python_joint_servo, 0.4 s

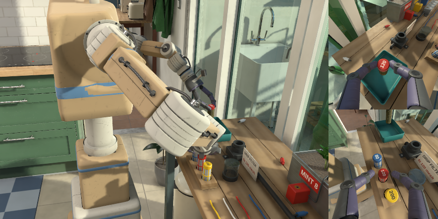R joints 47 76 -87 123 -19 -4 144, 316 -231 99, 33 64 -69, 89 -45 0, 39, tips 0 -29 146, 0 27 146. L joints 49 29 -64 98 -40 -29 158, 470 34 129, 45 -60 -66, -80 -60 0, 24, tips 0 21 146, 0 -20 146. Torso joints 641. Base. Camera -77 -1015 671, 28 86 -44, 95 -30 2
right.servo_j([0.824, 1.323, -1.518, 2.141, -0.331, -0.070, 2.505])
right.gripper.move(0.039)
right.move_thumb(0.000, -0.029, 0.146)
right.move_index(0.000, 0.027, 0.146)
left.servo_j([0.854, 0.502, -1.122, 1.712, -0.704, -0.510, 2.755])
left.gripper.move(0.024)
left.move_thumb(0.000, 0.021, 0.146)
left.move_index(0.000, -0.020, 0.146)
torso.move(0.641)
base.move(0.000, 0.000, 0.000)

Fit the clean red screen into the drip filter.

right.servo_j([0.790, 1.275, -1.530, 2.089, -0.296, -0.078, 2.472])
right.gripper.move(0.030)
right.move_thumb(0.000, -0.023, 0.146)
right.move_index(0.000, 0.022, 0.146)
left.servo_j([0.854, 0.502, -1.122, 1.714, -0.704, -0.511, 2.755])
left.gripper.move(0.008)
left.move_thumb(0.000, 0.014, 0.144)
left.move_index(0.000, -0.009, 0.143)
